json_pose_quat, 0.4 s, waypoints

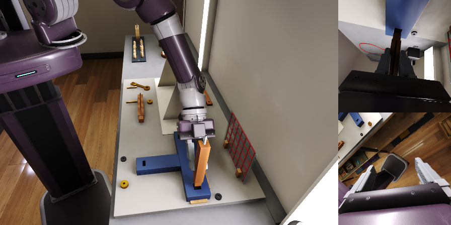R 320 -145 319, 16 40 -90, 67 -72 -21, 94. L 494 389 127, 61 -27 -75, 39 92 -1, 23. Base. Camera 749 143 602, -66 39 -64, 51 86 1
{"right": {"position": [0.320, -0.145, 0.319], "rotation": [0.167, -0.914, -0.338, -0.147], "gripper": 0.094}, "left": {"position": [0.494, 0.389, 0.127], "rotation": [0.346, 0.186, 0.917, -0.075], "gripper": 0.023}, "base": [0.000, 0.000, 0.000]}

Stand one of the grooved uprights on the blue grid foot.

{"right": {"rotation": [0.167, -0.914, -0.338, -0.148]}, "left": {"position": [0.495, 0.389, 0.121], "rotation": [0.350, 0.191, 0.914, -0.074], "gripper": 0.012}}
